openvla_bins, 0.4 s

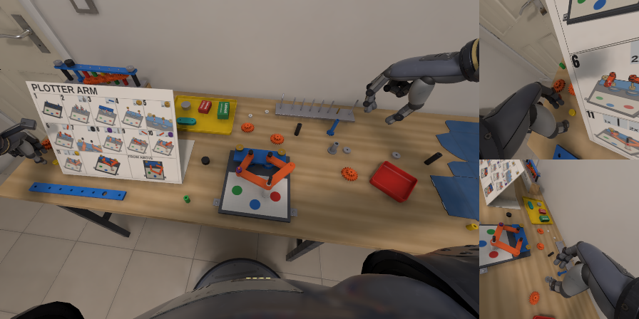R 300 -101 410, 1 56 83, -54 -69 47, 30, tips 16 24 124, 24 69 126, 7 70 125, -10 40 66, -22 39 59. L -662 -11 650, 0 56 83, 60 66 -44, 32, tips 15 -23 124, 24 -70 126, 6 -71 126, -10 -41 66, -21 -39 59. Base. Camera 1392, 0 -56 -83

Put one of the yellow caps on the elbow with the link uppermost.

128 128 128 128 128 128 80 128 128 128 128 128 128 128 128 128 128 128 128 128 128 128 130 133 151 128 128 128 86 128 128 128 128 128 128 128 128 128 128 128 128 128 128 128 128 128 128
